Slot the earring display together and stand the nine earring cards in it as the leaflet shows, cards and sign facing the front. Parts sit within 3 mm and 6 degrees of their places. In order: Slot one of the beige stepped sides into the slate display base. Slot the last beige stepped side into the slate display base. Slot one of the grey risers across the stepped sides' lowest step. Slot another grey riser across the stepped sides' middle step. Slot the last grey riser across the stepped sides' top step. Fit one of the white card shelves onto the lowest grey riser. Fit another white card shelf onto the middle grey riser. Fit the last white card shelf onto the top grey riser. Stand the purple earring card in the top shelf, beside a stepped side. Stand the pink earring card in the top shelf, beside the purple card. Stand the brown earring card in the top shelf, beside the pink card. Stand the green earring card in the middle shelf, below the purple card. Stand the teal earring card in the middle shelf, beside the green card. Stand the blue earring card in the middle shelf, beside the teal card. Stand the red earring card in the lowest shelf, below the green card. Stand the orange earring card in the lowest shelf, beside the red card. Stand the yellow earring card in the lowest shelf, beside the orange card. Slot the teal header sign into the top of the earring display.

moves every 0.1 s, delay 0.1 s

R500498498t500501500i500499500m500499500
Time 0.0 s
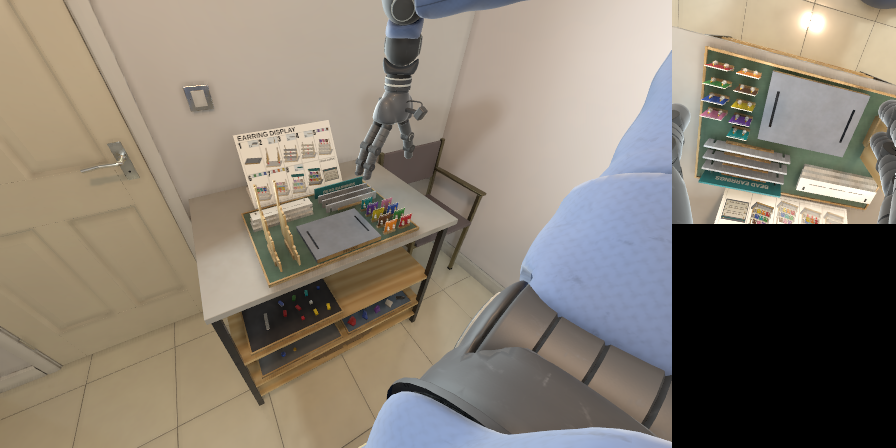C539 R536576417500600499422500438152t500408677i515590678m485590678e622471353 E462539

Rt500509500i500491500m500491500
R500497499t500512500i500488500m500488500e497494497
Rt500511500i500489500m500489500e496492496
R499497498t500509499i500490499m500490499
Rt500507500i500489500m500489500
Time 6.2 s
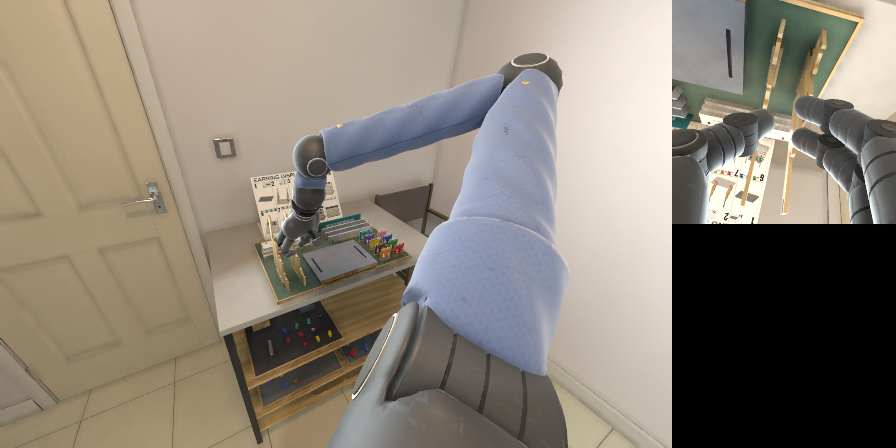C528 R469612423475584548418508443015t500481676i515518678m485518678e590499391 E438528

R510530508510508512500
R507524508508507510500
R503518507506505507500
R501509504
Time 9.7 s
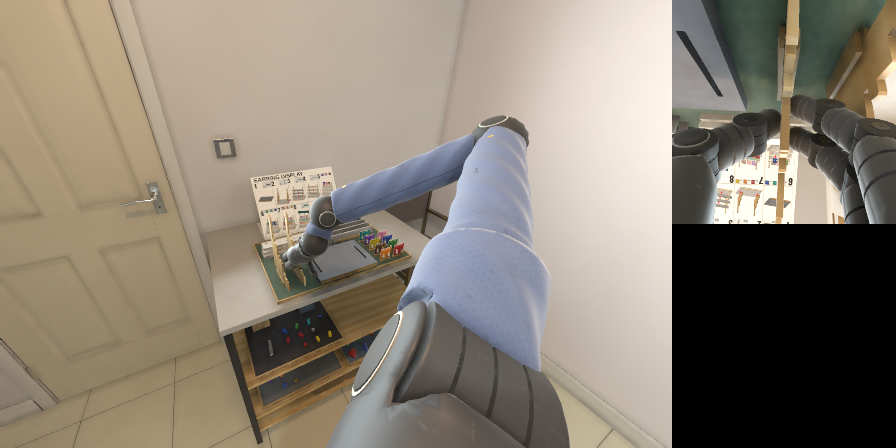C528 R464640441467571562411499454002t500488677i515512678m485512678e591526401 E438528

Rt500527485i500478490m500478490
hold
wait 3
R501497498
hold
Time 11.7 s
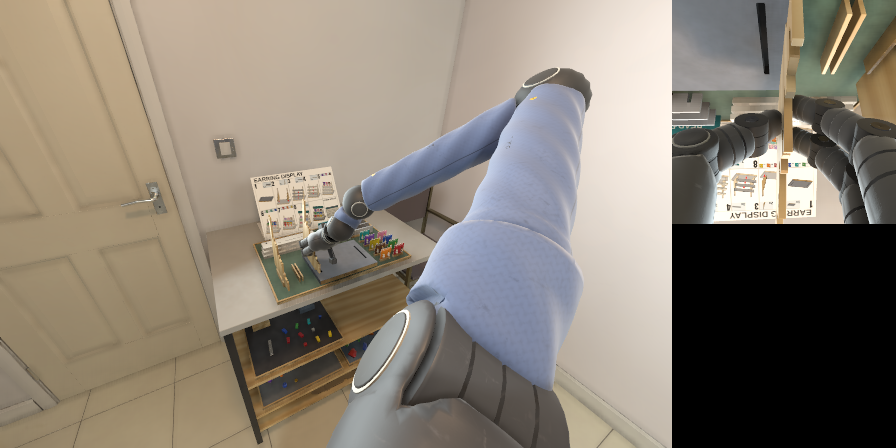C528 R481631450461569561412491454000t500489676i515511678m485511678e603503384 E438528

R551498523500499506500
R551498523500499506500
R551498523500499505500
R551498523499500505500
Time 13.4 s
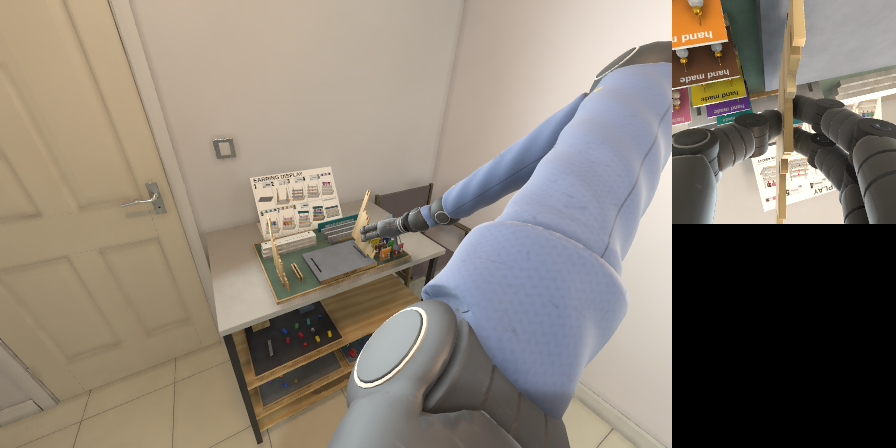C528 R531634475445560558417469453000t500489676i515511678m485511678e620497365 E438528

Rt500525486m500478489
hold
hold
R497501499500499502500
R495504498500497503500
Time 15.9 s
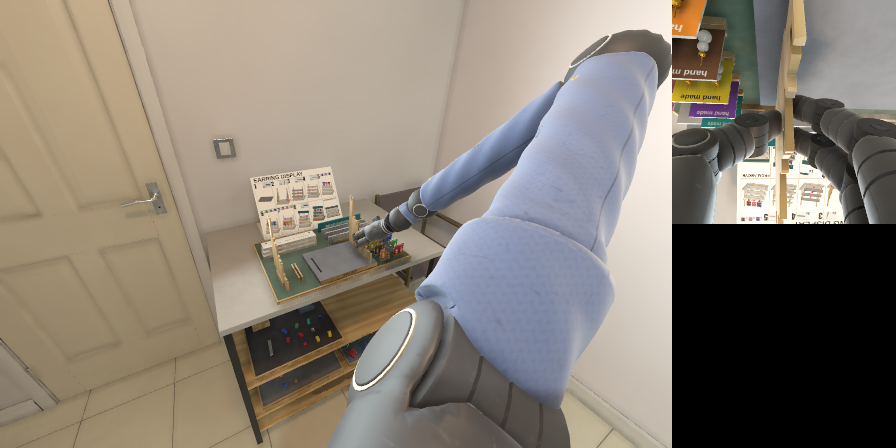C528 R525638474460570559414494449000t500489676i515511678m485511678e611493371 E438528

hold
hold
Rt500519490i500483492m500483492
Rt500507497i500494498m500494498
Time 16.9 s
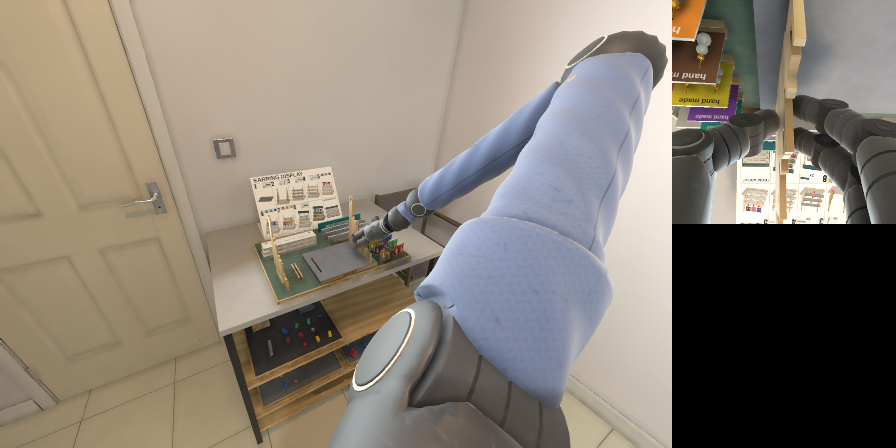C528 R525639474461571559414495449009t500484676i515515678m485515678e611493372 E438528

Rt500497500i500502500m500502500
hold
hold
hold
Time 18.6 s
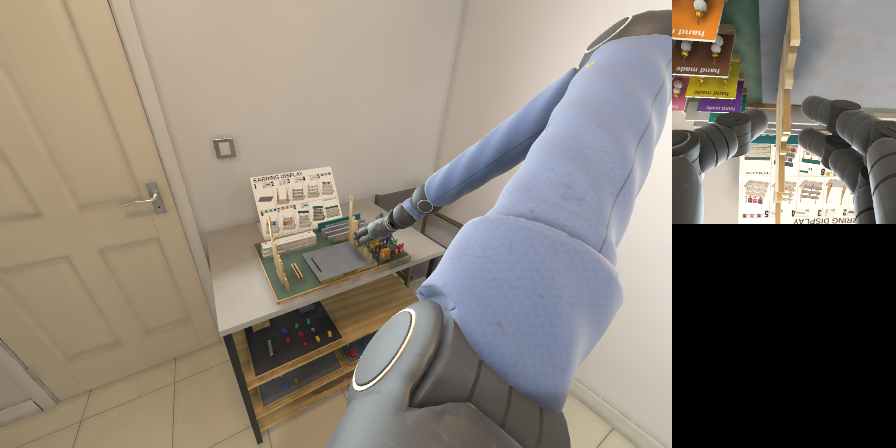C528 R529633469461571559414495449027t500474676i515524678m485524678e613487365 E438528

R496488485i500495500m500495500
R481494483500500500500t500502499i500497499m500497499
R468496480500501499500t500509497i500492498m500492498
R458497477t500502499i500498499m500498499
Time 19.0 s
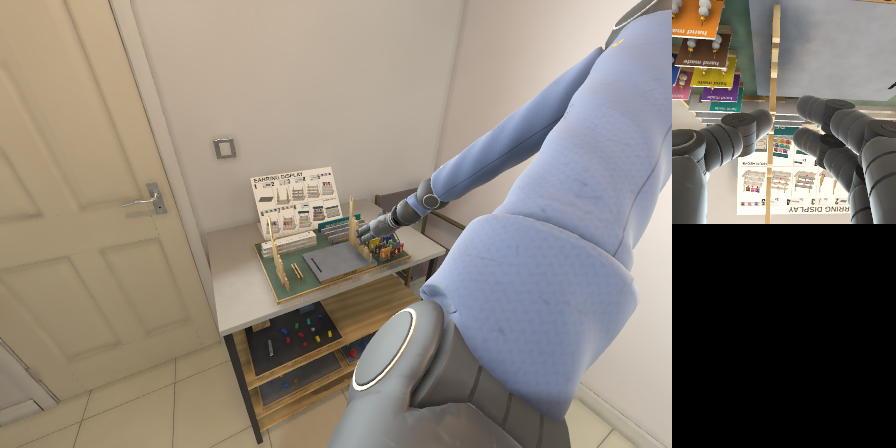C528 R527627461461571559414495449017t500479676i515519678m485519678e613482360 E438528

R453499475t500507498i500495498m500495498
R451500475501501500500t500497502i500503501m500503501
R452500475t500497502
R452500475500501499500
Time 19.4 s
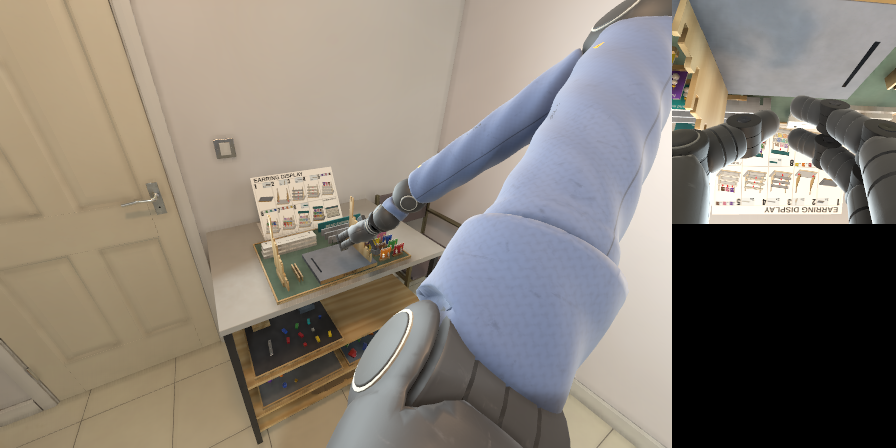C528 R508627451463571560413496451007t500485675i515514676m485514676e609484366 E438528

R452499475
R452500475
R452500475
R452500475500501500500e473524535
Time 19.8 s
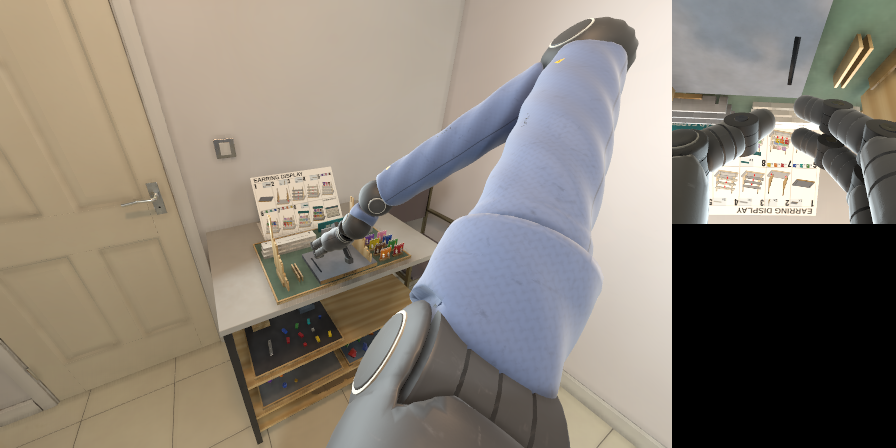C528 R488627440464571560413497451014t500481676i515517678m485518678e601490378 E438528

R453500475500501499500
R458500477
R464499480
R469499482501501500500
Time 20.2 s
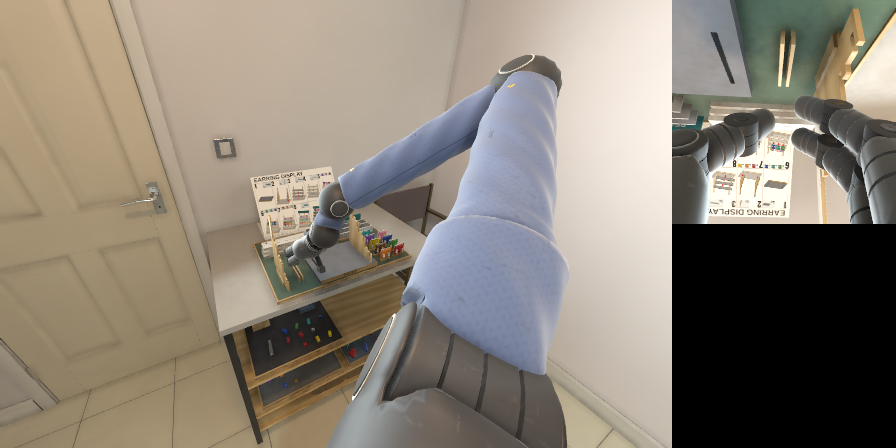C528 R468628430465571561412498452014t500481677i515518678m485518678e589501393 E438528

R472499484501501499500
R478500488e483547524
R489499494e495532512
R497498498501501500500e500513504
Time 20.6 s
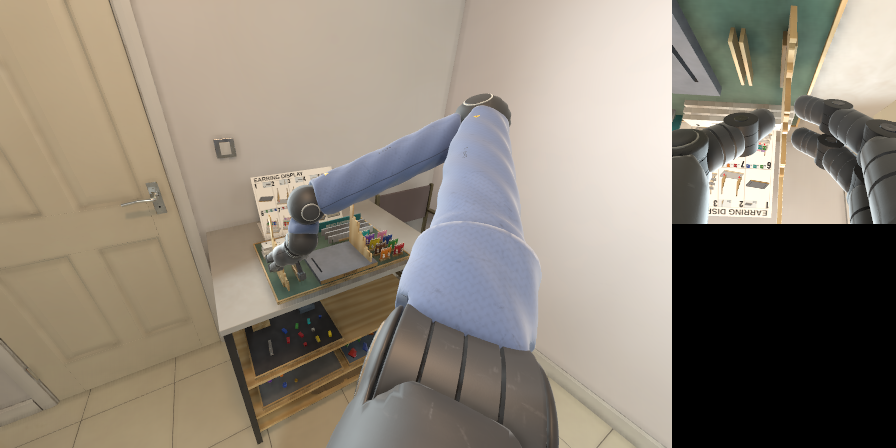C528 R457628424466572561412499453014t500481677i515518678m485518678e580518405 E438528

hold
hold
R497507505
R495514513
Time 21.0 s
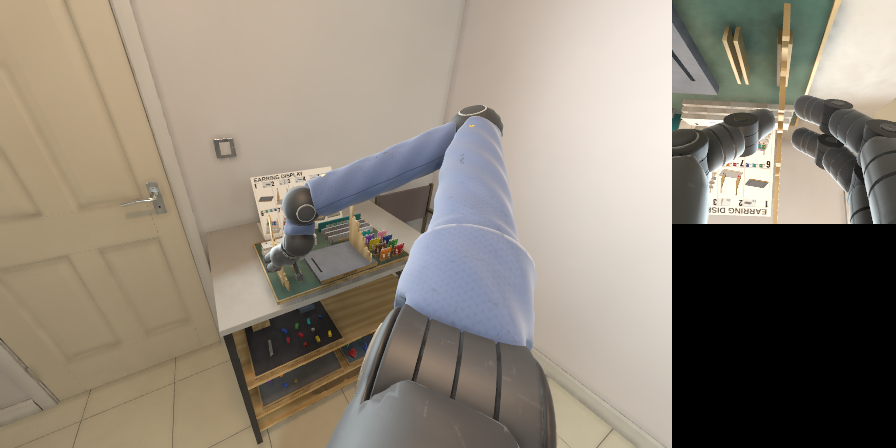C528 R456628424467571562412499453014t500481677i515518678m485518678e579521406 E438528

R493518517
R491517516
R491516513
R492513510
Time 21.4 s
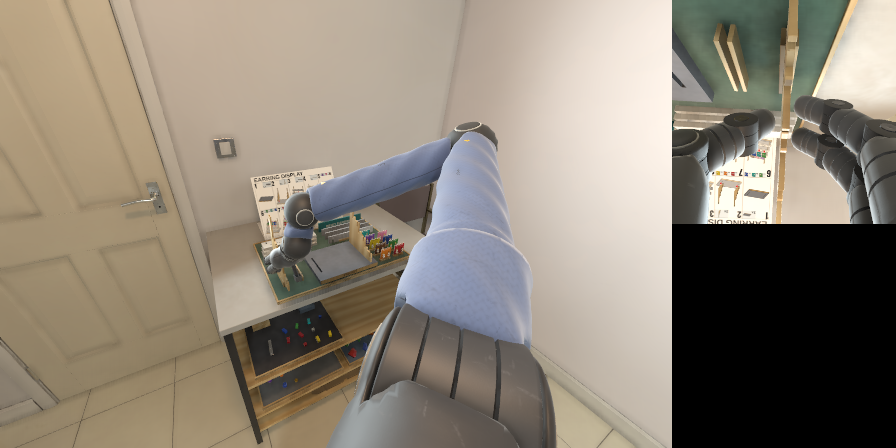C528 R453635431467571562412500453014t500481677i515518678m485518678e580532408 E438528

R495506505
R498501500
hold
Rt500504500i500496500m500496500
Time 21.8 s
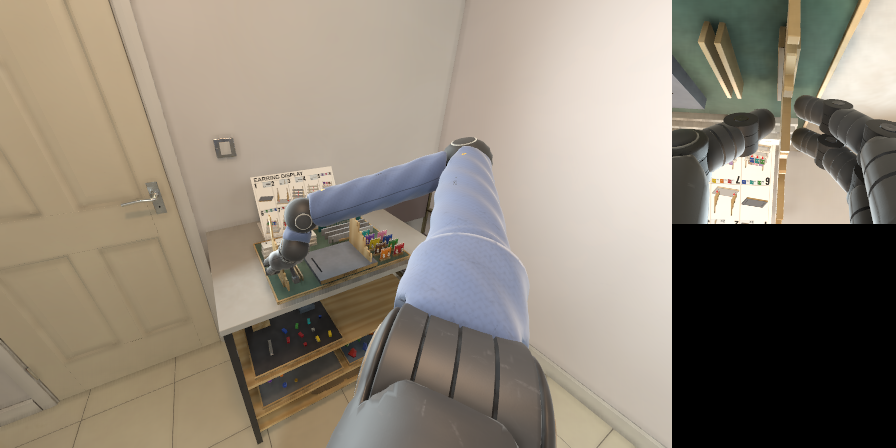C528 R451640435467571562412499453014t500481677i515518678m485518678e580539409 E438528

Rt500505500
Rt500505500i500495500m500495500
Rt500505500i500495500m500495500
Rt500505500i500495500m500495500
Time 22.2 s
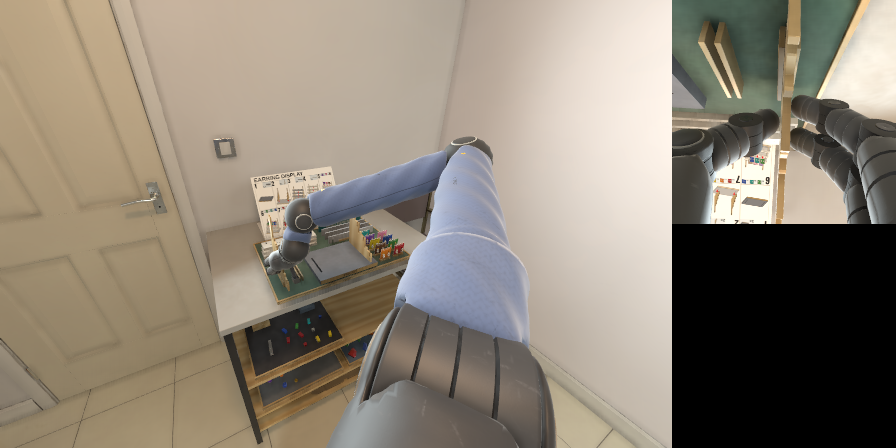C528 R451640435467571562412499453007t500485677i515514678m485514678e580539409 E438528

Rt500500499i500499500m500495500
Rt500510496i500493497m500493497
Rt500520490i500485493m500486493
Rt500529484i500479489m500480489
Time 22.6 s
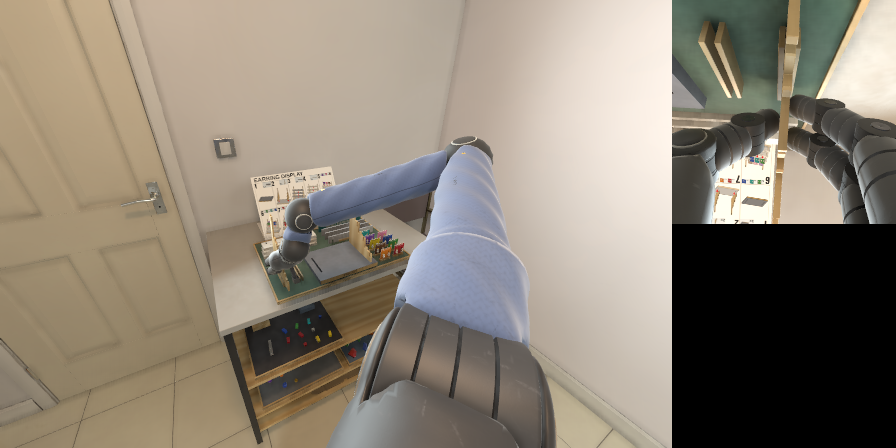C528 R451639435467571562412499453003t500486677i515512678m485511678e580539409 E438528

Rt500527485
Ri500479490m500479490
hold
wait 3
R499497497
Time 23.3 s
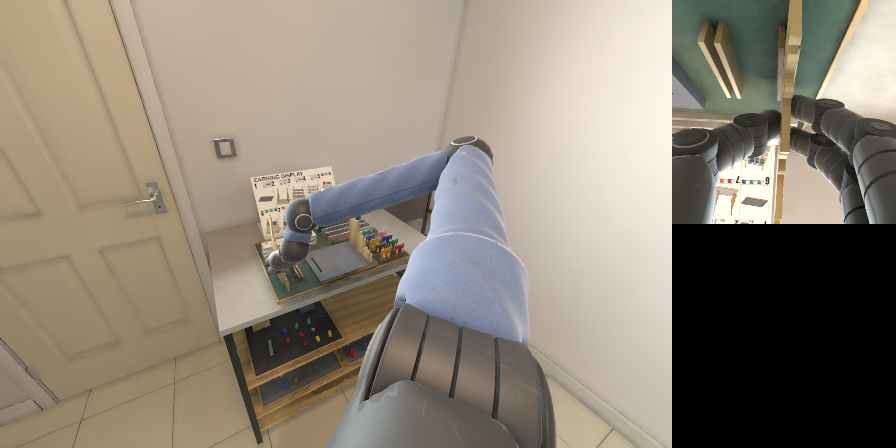C528 R451640435467571562412499453000t500489676i515511677m485511678e580538409 E438528

hold
hold
hold
R499487498
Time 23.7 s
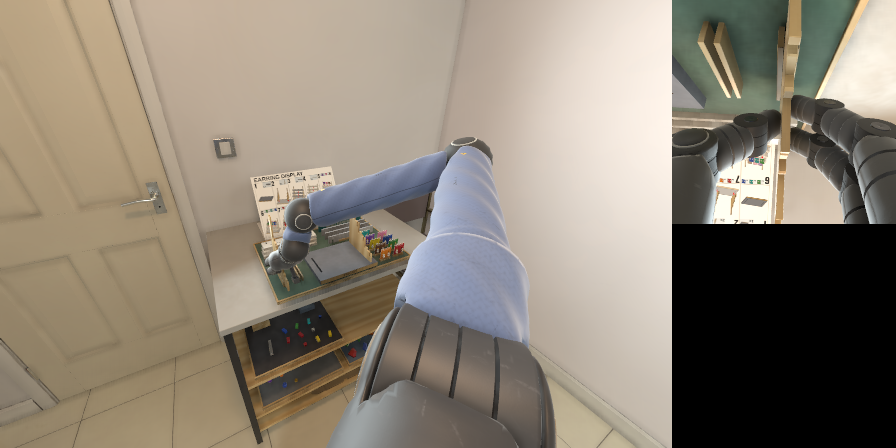C528 R451639434467571562412499453000t500489676i515511677m485511678e580539409 E438528

R500478499
R505480501500500502500e505453489
R511488503499500505500e510441482
R519490507499500506500
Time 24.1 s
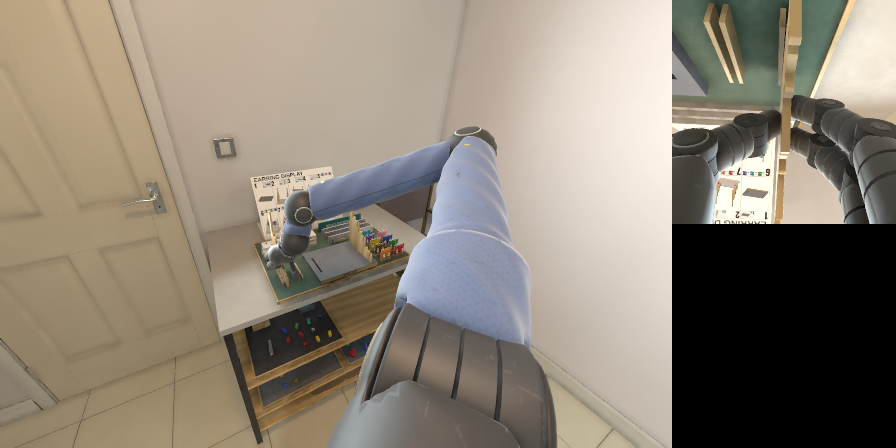C528 R452634435466571562412498453000t500489676i515511677m485511678e581529407 E438528

R526492511499499507500
R531493514499499507500
R537495517499499508500
R544497520499499509500
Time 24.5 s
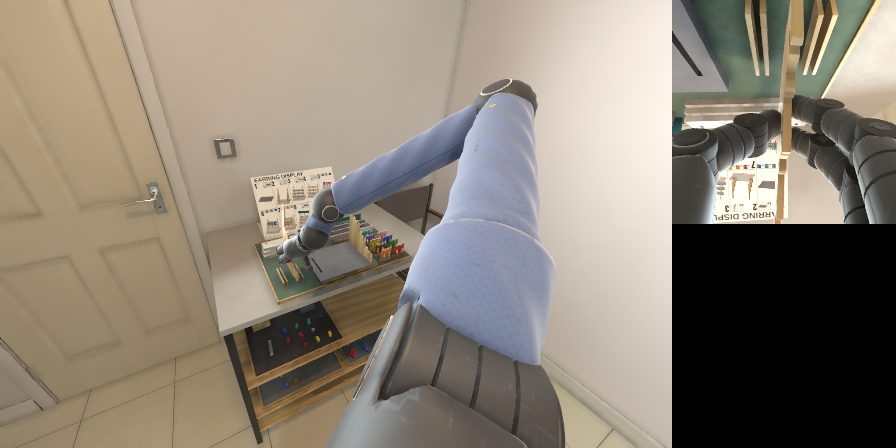C528 R462631440459568561412489453000t500489676i515511677m485511678e588507396 E438528

R547498522499499510500
R547501521499498511500
R538504517499498510500
R525507510500499507500
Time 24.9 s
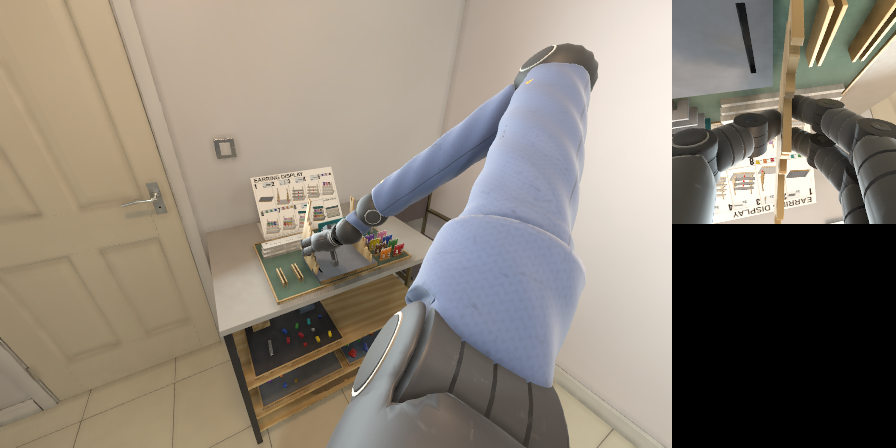C528 R480631449449563559415476453000t500489676i515511677m485511678e600495383 E438528

R513507505500500504500
R505503501500500502500
hold
hold
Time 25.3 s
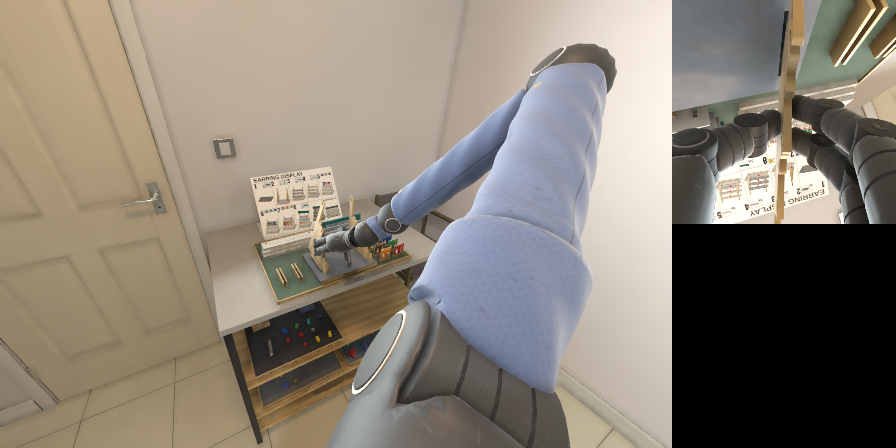C528 R486634452444560557418470452000t500489676i515511677m485511678e603496381 E438528

hold
R499501498501500500500
R498503497
R499503497501500501500
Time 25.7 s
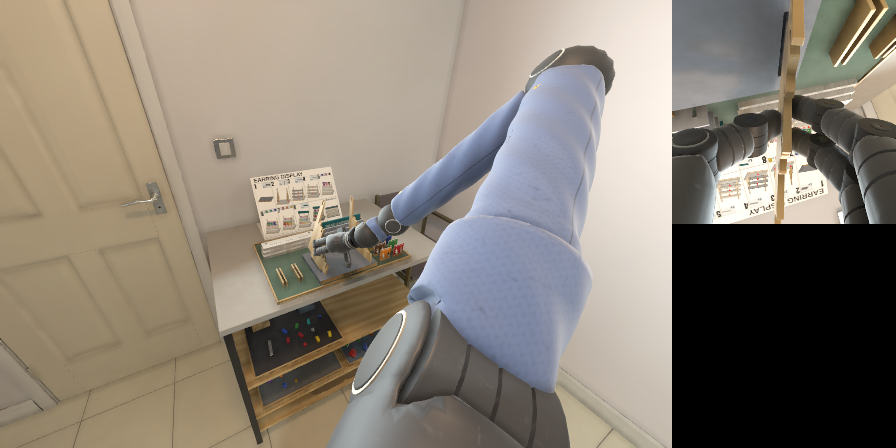C528 R486635452444560558418470452000t500489676i515511677m485511678e603497381 E438528

R500501498501499500500
R501499499
R502498499502499498500
R498498497504499494500
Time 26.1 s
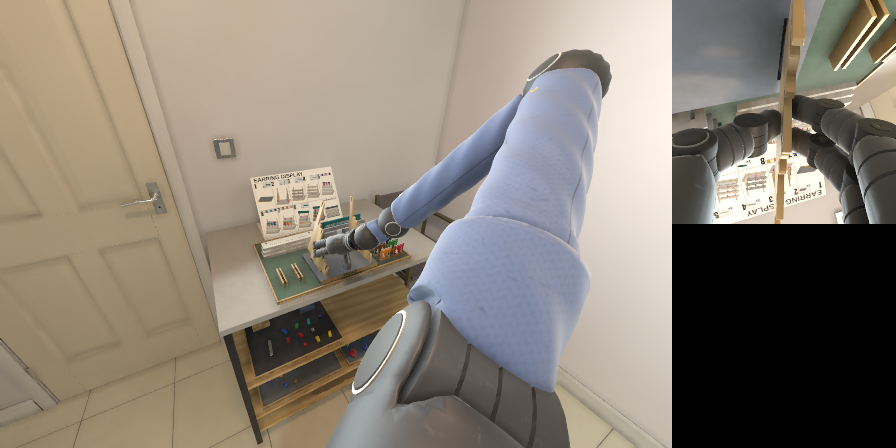C528 R486636452444559558418471451000t500489676i515511677m485511678e603498382 E438528

R493497495505500490500
R490498494505501487500
R490499494505502488500
R494499496503502492500
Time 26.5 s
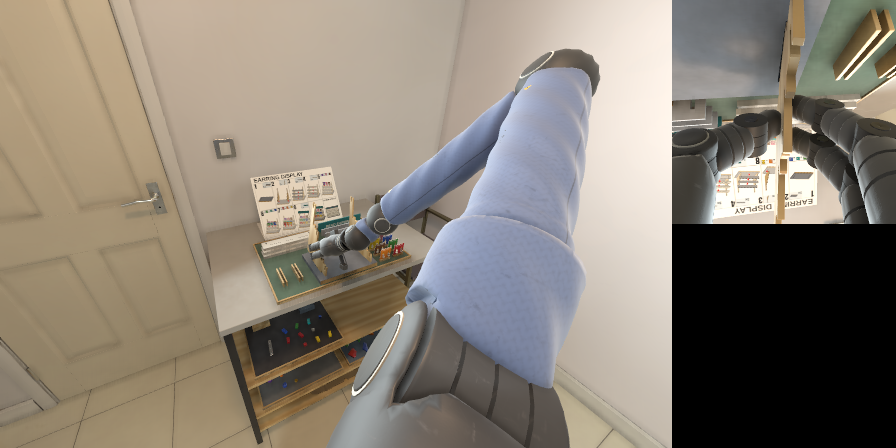C528 R483636450453563562415487449000t500489676i515511677m485511678e600498384 E438528

hold
hold
hold
R499499498500499498500
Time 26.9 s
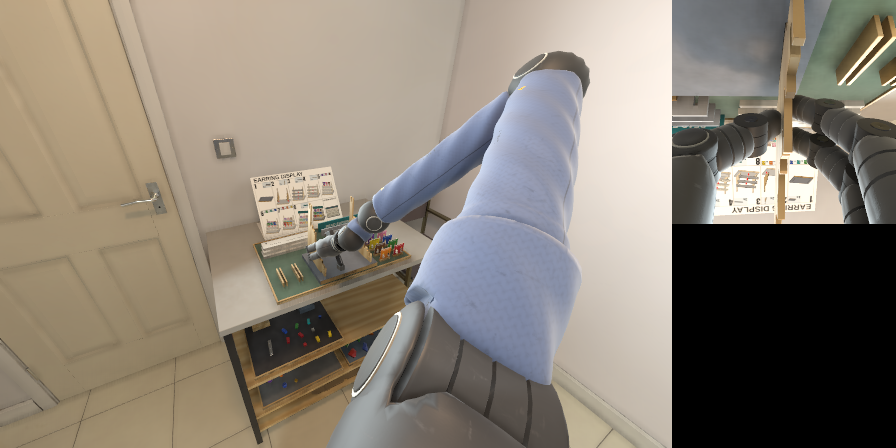C528 R483636450457564564414492450000t500489676i515511677m485511678e598498386 E438528

R498500497500499497500
R497501498499500496500
R497502499497500496500m500478489
R498502501496500497500
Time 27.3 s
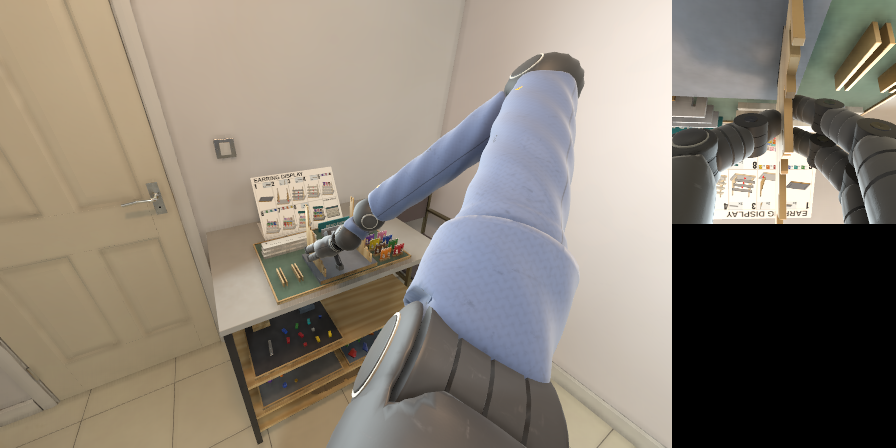C528 R482637450460567563414496449000t500489676i515511677m485511678e596499387 E438528

R499501501496501498500
R499501500
R500501499
R500500499
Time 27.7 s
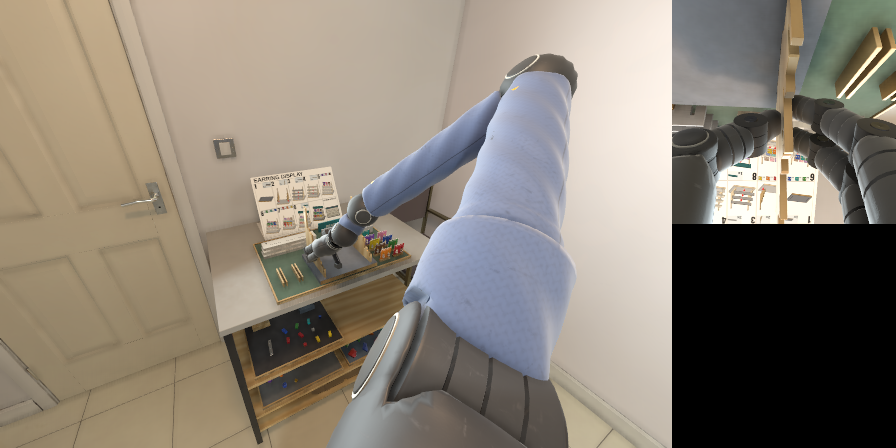C528 R481639450462570560413496450000t500489676i515511677m485511678e595499388 E438528

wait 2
Rt500520490i500484493m500483492
Rt500507497i500495498m500494498
Rt500499500i500501500m500501500
Rt500498500i500502500m500502500
Rt500497500i500503500m500503500
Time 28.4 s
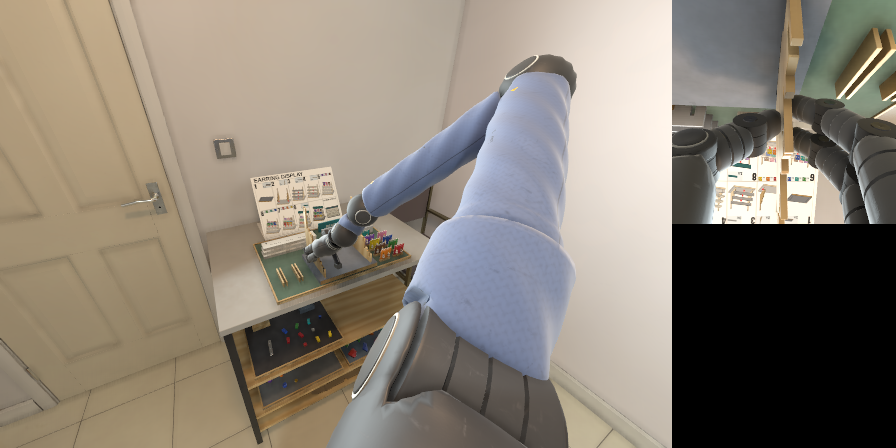C528 R481639450462570560413496450002t500488676i515512678m485512678e595499389 E438528

Rt500496500i500504500m500504500
Rt500495500i500505500m500505500
Rm500503500
Rm500502500
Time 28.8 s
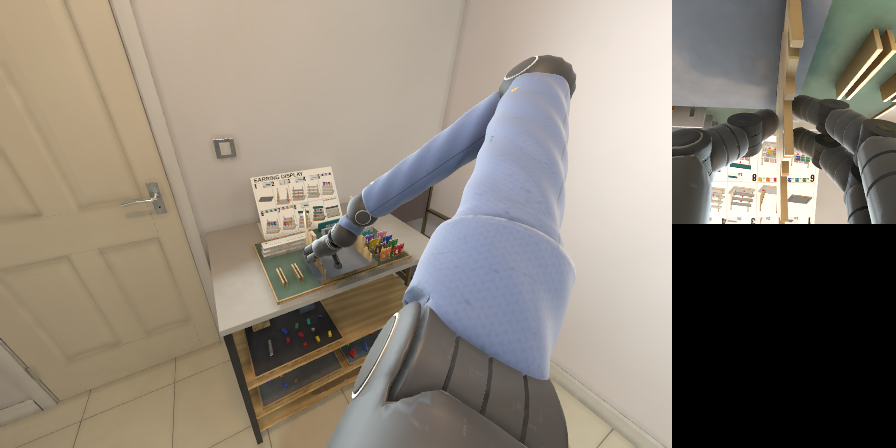C528 R481639450462570560413496450010t500483676i515516678m485516678e595500389 E438528

hold
hold
hold
hold
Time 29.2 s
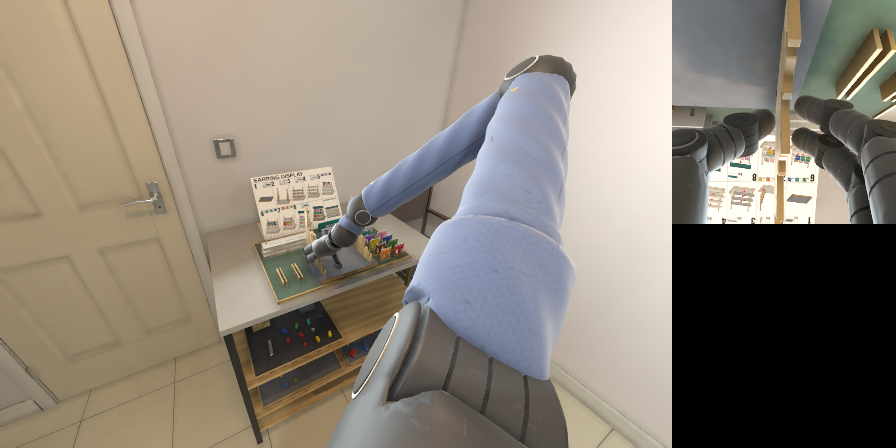C528 R481639450462570560413496450015t500481676i515518678m485518678e595499389 E438528

hold
R501498499
hold
hold
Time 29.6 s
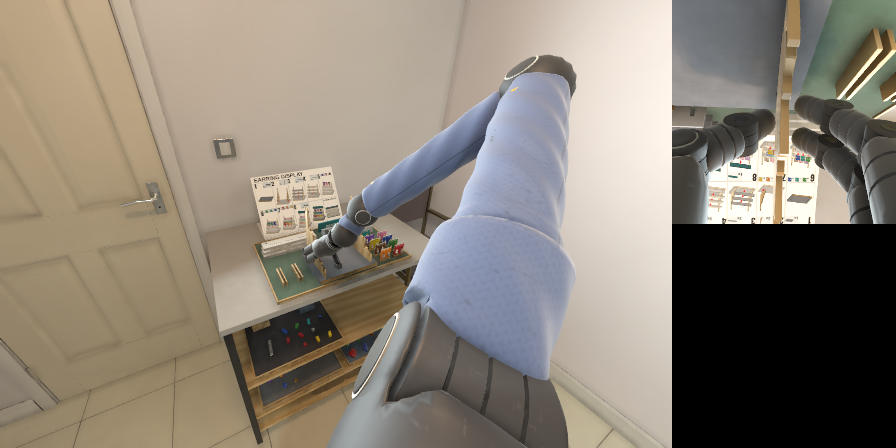C528 R481639450462570560413496450015t500481676i515518678m485518678e595499389 E438528

hold
hold
hold
hold
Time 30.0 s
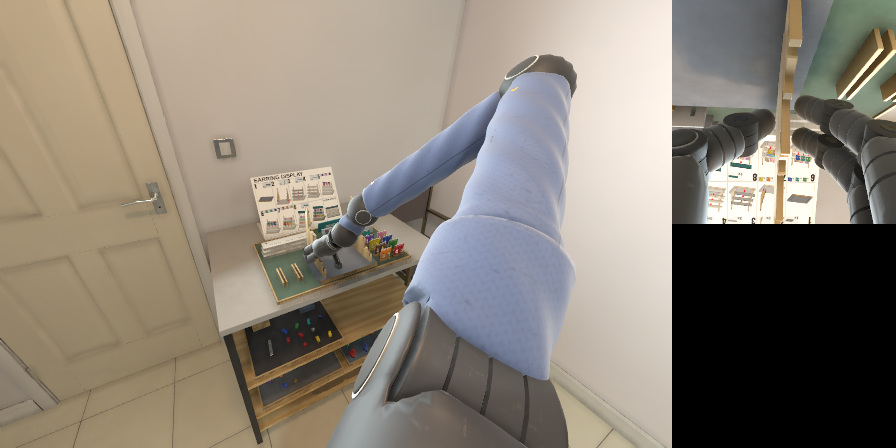C528 R482639451462570560413496450015t500481676i515518678m485518678e595499389 E438528

hold
R505490491t500497501i500503501m500503500e499489494
R510481484t500493501i500507501m500507500
R512474479i500506500m500506500
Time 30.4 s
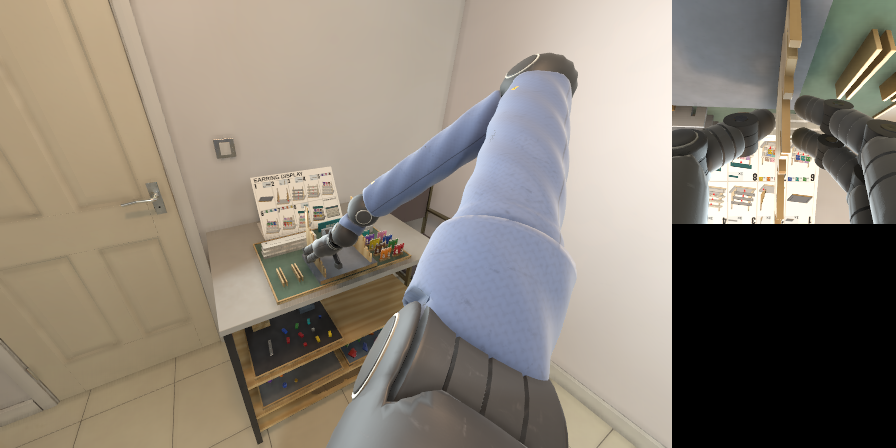C528 R482638449462570560413496450015t500481676i515518678m485518678e595497387 E438528

R513474478500499500500t500501500i500499500m500499500
R515477485500497498500t500509497i500492498m500492498
R517481494500495495500t500504500i500497500m500496500
R523485505499492490500t500506498i500496499m500496499
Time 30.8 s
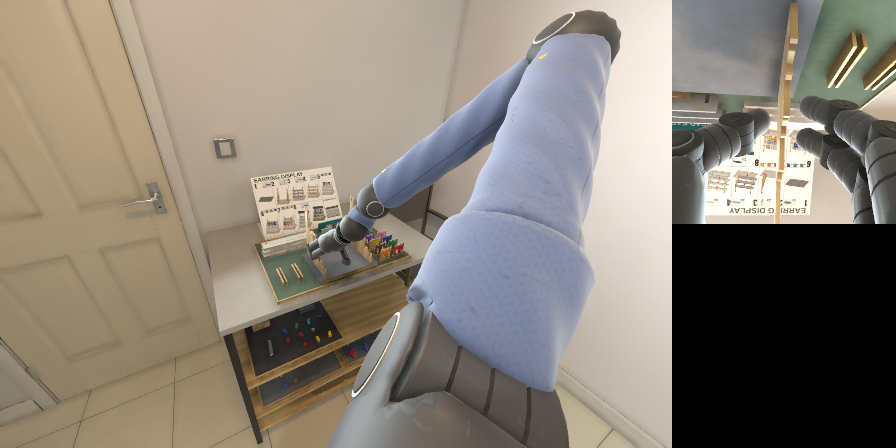C528 R488628442462570560414497449019t500479676i515520678m485521678e597485378 E438528

R528487514499489487500t500513495i500490497m500490497
R530487521499487486500t500503499i500498499m500498499
R531486525499487486500t500507498i500494498m500494498
R531484526498486487500t500492504i500505502m500505502e490481489
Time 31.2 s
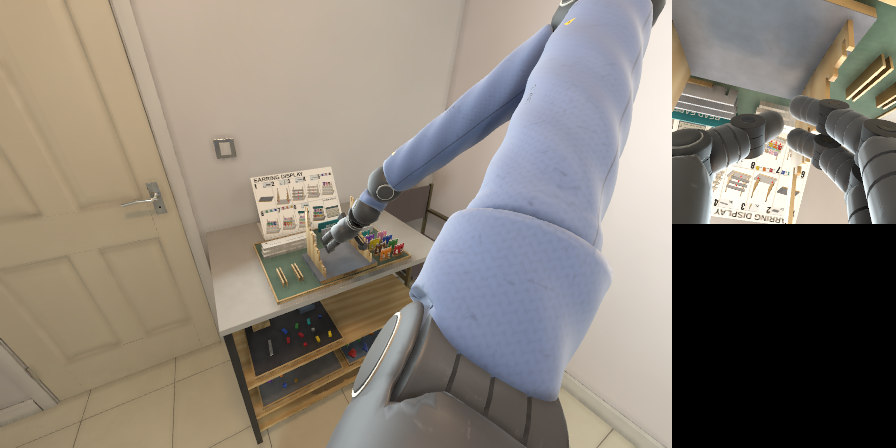C528 R500623447466577554424511436001t500489673i515513676m485513676e597474369 E438528

R529484527498486487500t500493503
R526484527498486487500
R524486525498486487500
R521489523498485488500
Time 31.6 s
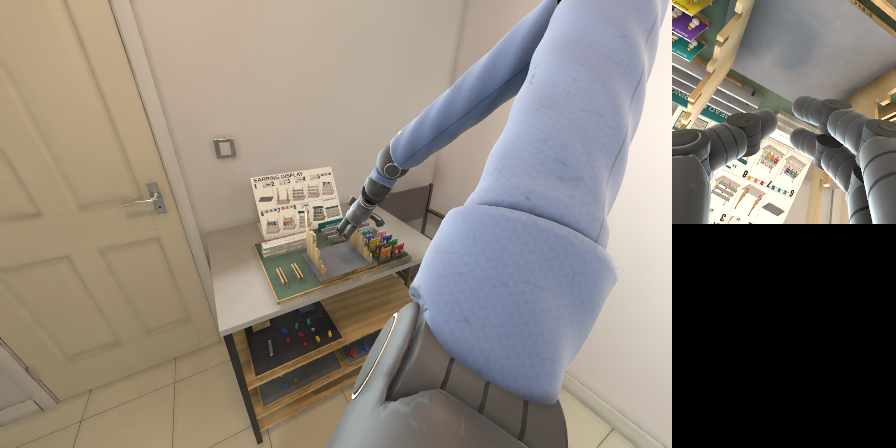C528 R512617459471585544443522421012t500482676i515517678m485517678e592465364 E438528

R517492522498485489500
R516495520498485489500
R516497519498485489500e474498515
R516498518497485489500
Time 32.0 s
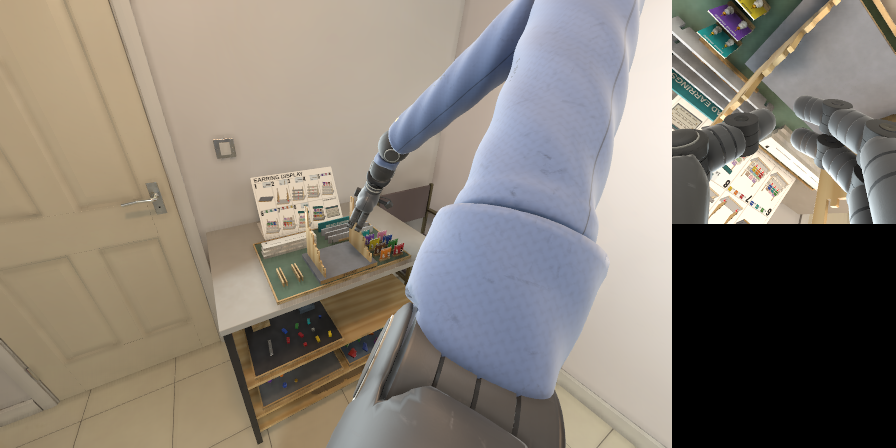C528 R520614469477591535467527409014t500481677i515517678m485517678e584462366 E438528

R517499518497484490500
R518500520496484491500
R519501522496484491500
R514504526496483491500
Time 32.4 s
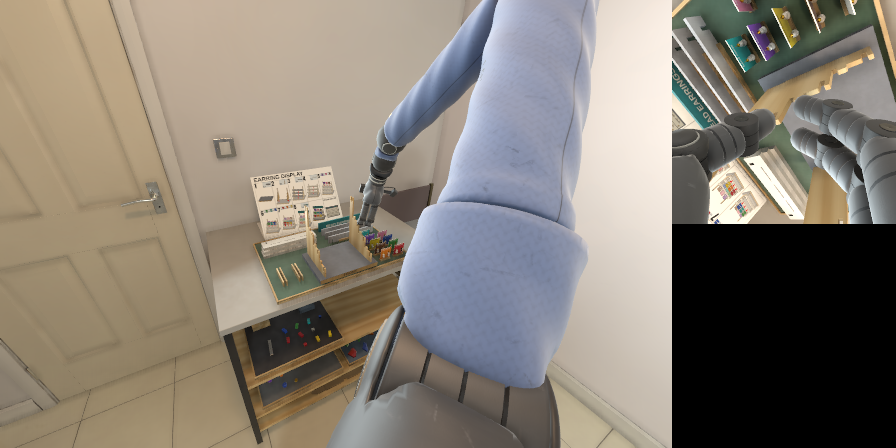C528 R528614478483595525494525403014t500481677i515517678m485517678e573461372 E438528

R508508531496483492500
R497515537496484493500e478535541
R488519541496485493500e486548545
R485523538496487494500e488552543
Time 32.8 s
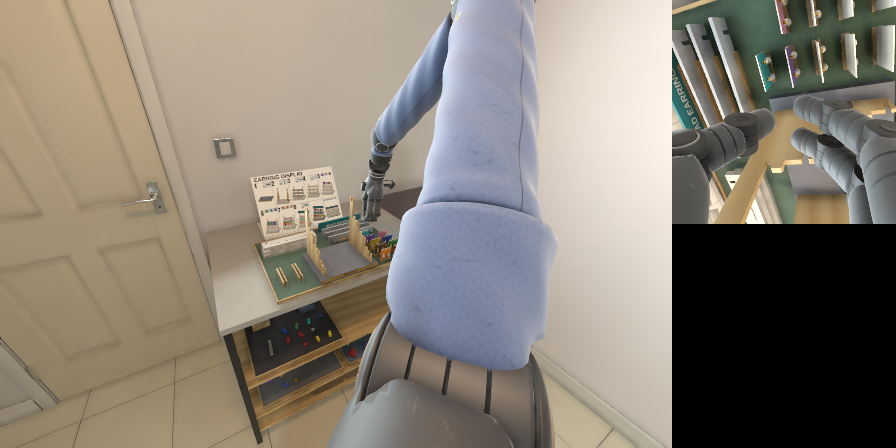C528 R531619492489598515522517404014t500481677i515517678m485517678e562469385 E438528

R483523533497488495500e485551539
R483523527498490496500e485550535
R484525521498492497500e486550531
R487526517499493498500e487547527
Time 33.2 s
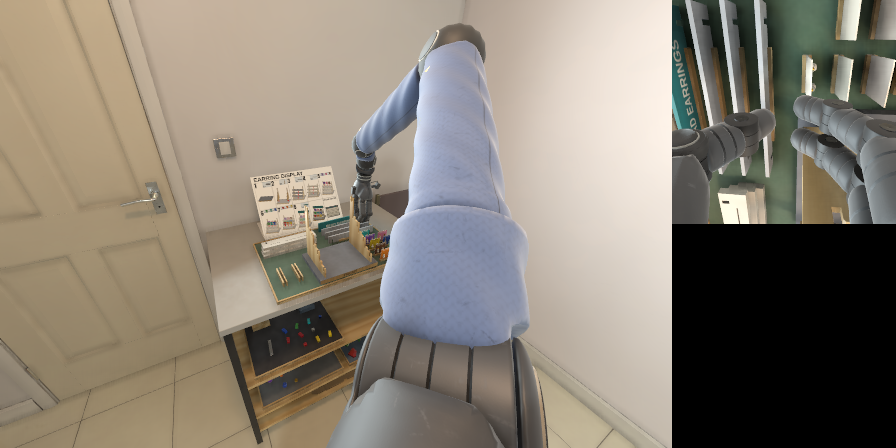C528 R524630506495600507540508409014t500481677i515517678m485517678e556489400 E438528

R493523510500496498500e490536519
R497517504
R499507500501500500500
hold
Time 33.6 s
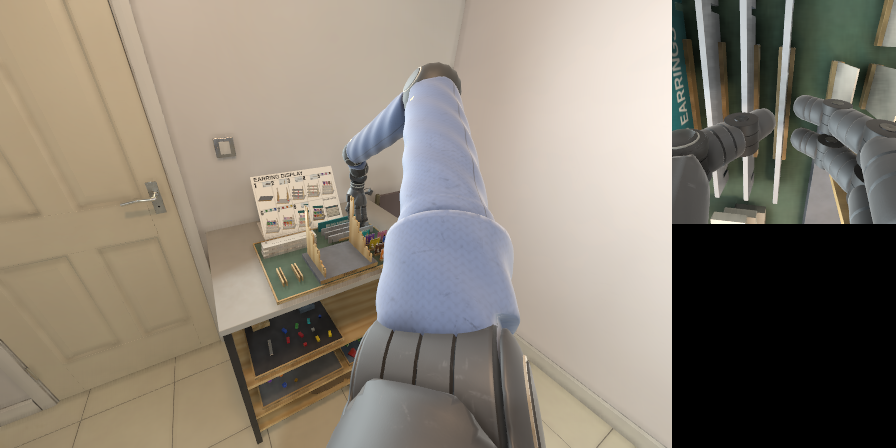C528 R521641512497600505547505412014t500481677i515517678m485517678e552501407 E438528

hold
hold
R501508500
R501517500500501500500
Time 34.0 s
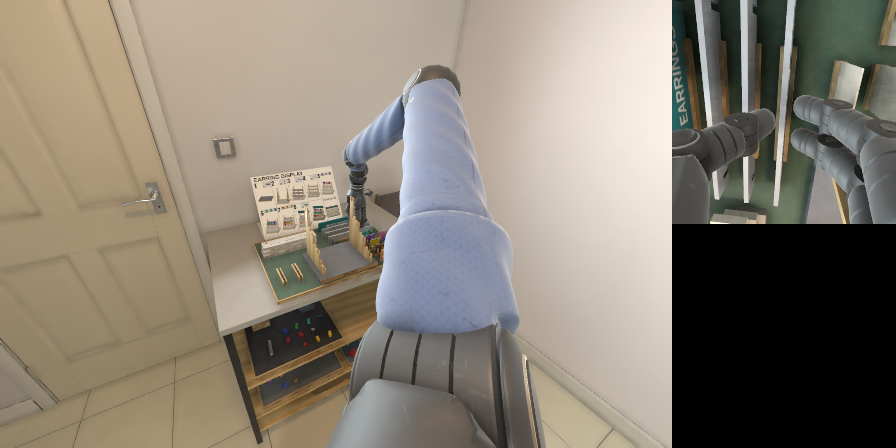C528 R520641512497600505547506412014t500481677i515517678m485517678e552502408 E438528

R501520500
R500515499
R501507498
R500500498
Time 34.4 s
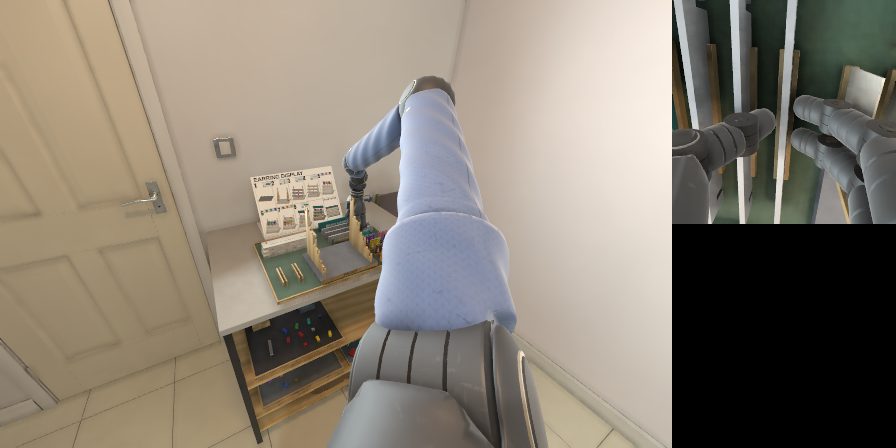C528 R521649513497600505546505411014t500481677i515517678m485517678e551507410 E438528

hold
Rt500504500i500497500m500497500
Rt500505500i500496500m500496500
Rt500505500
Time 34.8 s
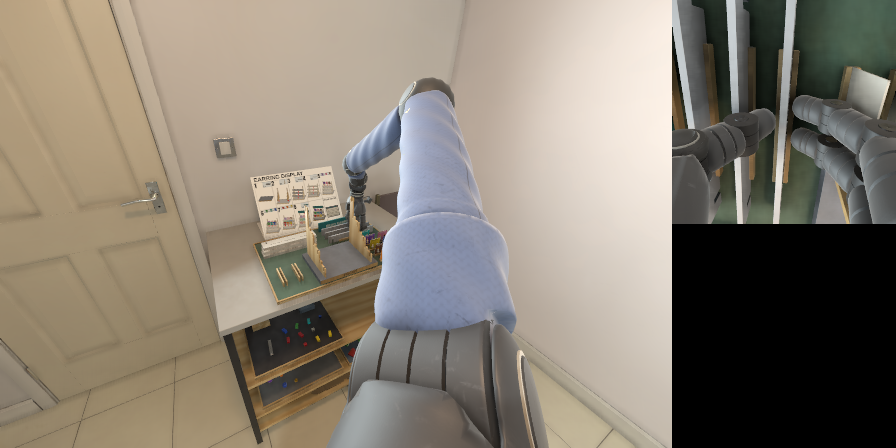C528 R521650513497600505546506411013t500482677i515516678m485517678e551508410 E438528

Rt500505500i500496500m500496500
Rt500505500i500496500m500496500
Rt500500499i500501500m500496500
Rt500505498i500496499m500497499
Rt500516492i500488495m500489495
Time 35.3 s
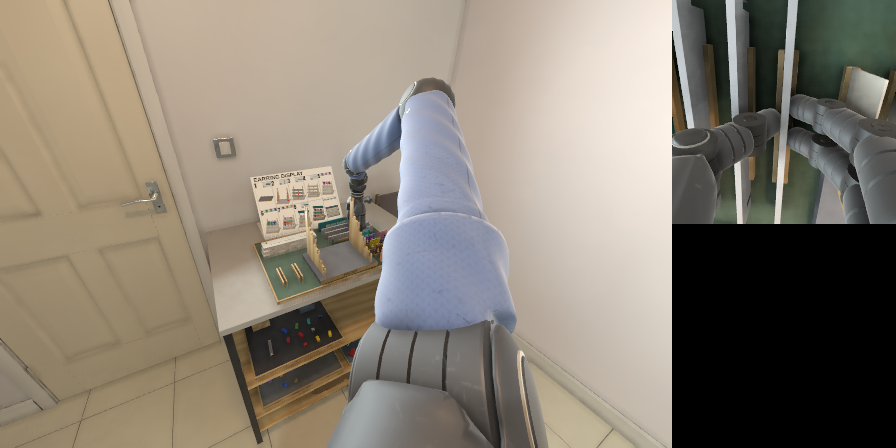C528 R521650513497600505546506411004t500487677i515513678m485513678e552508410 E438528

Rt500526486i500481491m500482491
Rt500527485i500479490m500480490
Ri500479490m500479490
hold
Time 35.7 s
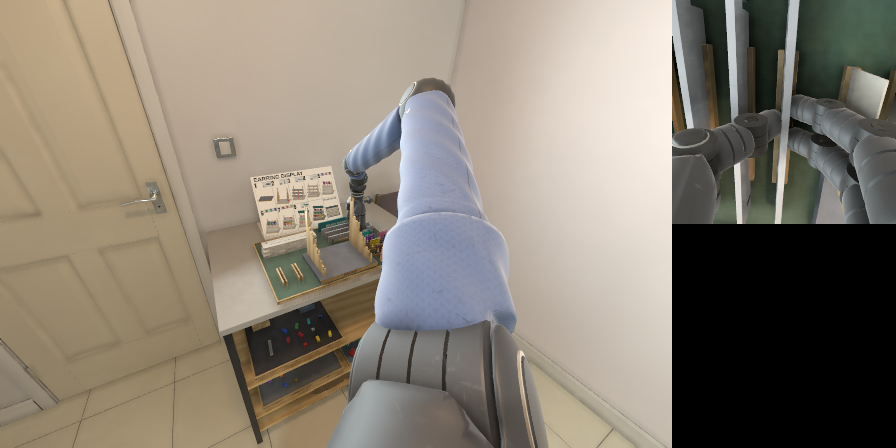C528 R521650513497600505546506411000t500489676i515511677m485511677e552508410 E438528

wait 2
R500492499
R500484499
R501474498
R501465497
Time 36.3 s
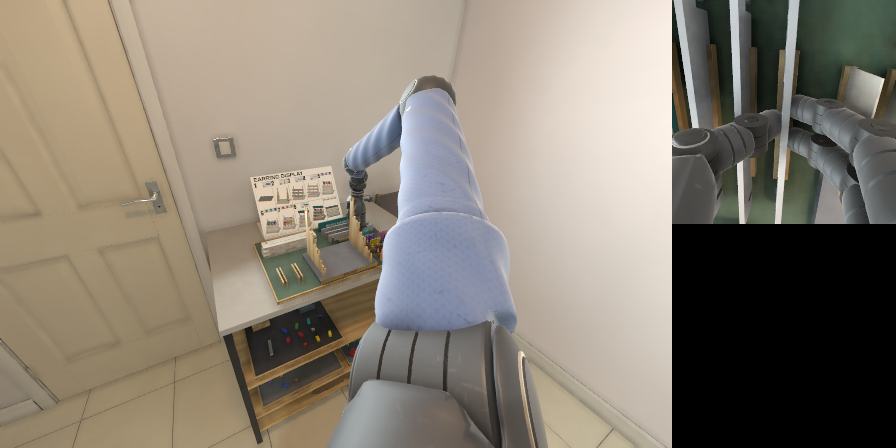C528 R521647513497600505546506411000t500489676i515511677m485511677e552506409 E438528

R502455496
R504449494500500500500
R505446493501500501500
R504445492
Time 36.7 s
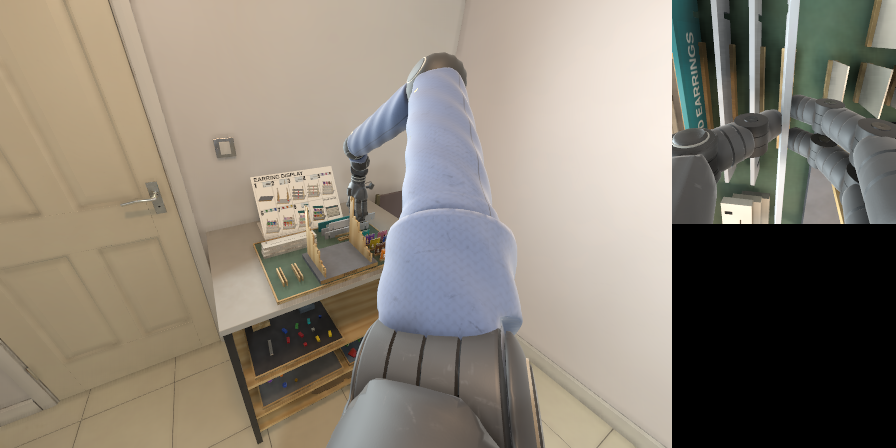C528 R522630512496600506546507411000t500489676i515511677m485511677e553495404 E438528

R503445491
R500447489500500500500
R496448487501500500500
R494449484
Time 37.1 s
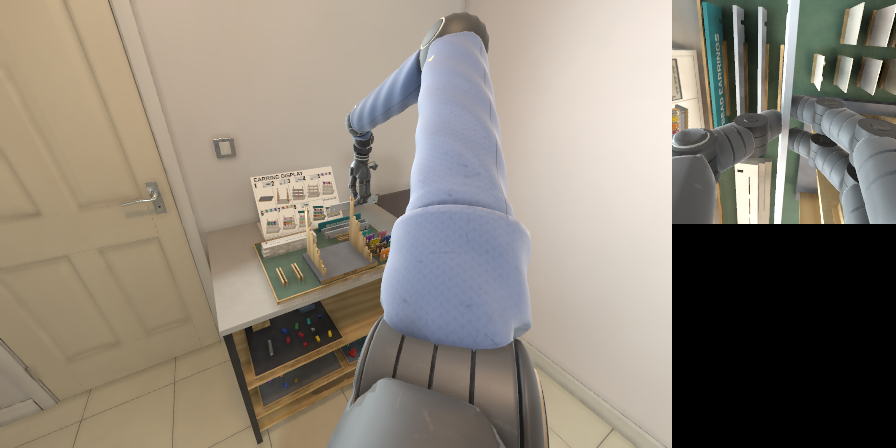C528 R523607509495600507546509411000t500489676i515511677m485511677e556481395 E438528

R491456477501499500500
R490467469501499501500
R494484460501500501500
R498500454
